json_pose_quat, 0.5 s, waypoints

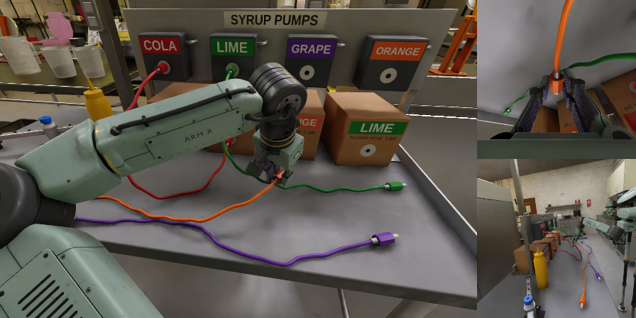R 659 29 96, 38 -8 -92, 47 88 12, 24. Camera 241 22 429, 79 20 -57, 25 -97 0
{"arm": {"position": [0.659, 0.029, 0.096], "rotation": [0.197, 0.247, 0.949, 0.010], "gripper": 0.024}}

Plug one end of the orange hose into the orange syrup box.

{"arm": {"position": [0.796, 0.004, 0.078], "rotation": [0.188, -0.037, 0.981, 0.008], "gripper": 0.000}}
